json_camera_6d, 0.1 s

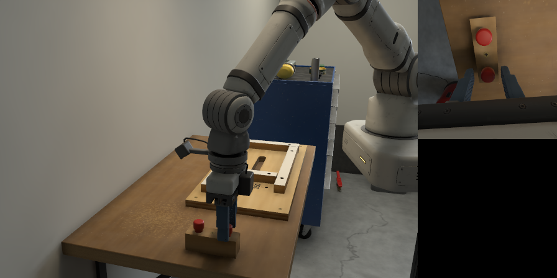R 34 166 760, 0 95 30, 31 -29 91, 42. Base. Camera 439, 0 -95 -30
{"arm": {"position": [0.034, 0.166, 0.760], "rotation": [-0.952, -0.088, 0.292, 0.305, -0.288, 0.908], "gripper": 0.042}, "base": [0.000, 0.000, 0.000]}

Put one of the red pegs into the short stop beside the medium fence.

{"arm": {"position": [0.034, 0.167, 0.760], "rotation": [-0.952, -0.088, 0.292, 0.305, -0.288, 0.908], "gripper": 0.002}, "base": [0.000, 0.000, 0.000]}
